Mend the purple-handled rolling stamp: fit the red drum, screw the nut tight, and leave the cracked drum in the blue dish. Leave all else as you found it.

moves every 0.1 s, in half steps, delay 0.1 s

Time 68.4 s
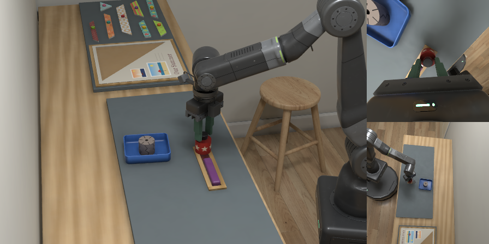C533 R519745612500600500566500575036e597640593

hold
R503498500500500500464
hold
hold
hold
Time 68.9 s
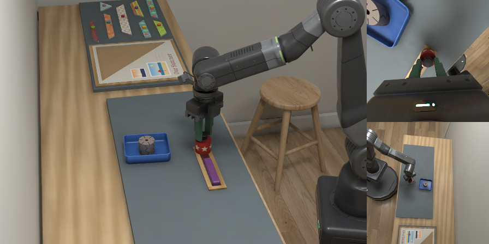C533 R519745612500600500566500575025e597640593

hold
hold
R500500500500524500500
R500500500500570500500
R503500500500602500500
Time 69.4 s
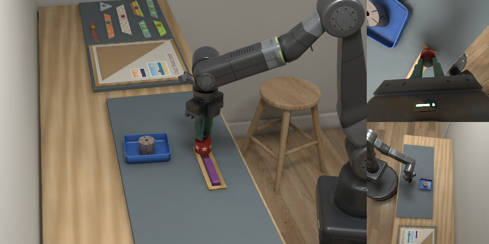C533 R519745612500600500571500570025e597640593

R503500500500612500500
R501500498500612500500
R500500500500614500500
R500500500499614502500
